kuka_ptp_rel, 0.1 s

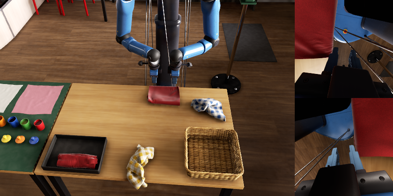R joints -44 -22 125 6 -109 -44, 198 -67 30, -16 -1 -99, 99 0 -16, 28. L joints -44 -22 125 7 -110 -44, 199 65 33, -16 0 -99, -99 0 16, 28. Torso joints 685. Base. Camera 1458 51 1156, -69 -9 -72, -10 99 -3

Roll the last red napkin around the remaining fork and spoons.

R: PTP_REL {A1 0.00, A2 0.01, A3 0.29, A4 0.01, A5 -0.30, A6 0.03}
L: PTP_REL {A1 -0.30, A2 -0.23, A3 0.52, A4 -0.28, A5 0.13, A6 0.23}
